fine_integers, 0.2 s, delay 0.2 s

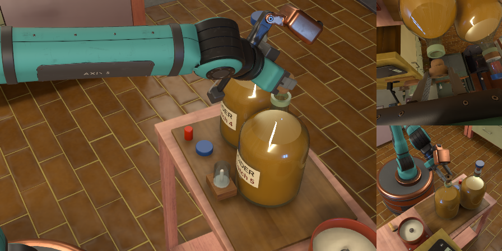R 647 -232 353, 76 -7 -64, 9 100 -1, 36. Camera 9 -686 975, 46 54 -70, 75 -66 -1
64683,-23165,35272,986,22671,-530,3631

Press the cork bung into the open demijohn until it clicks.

64832,-22998,35149,967,22654,-505,2537
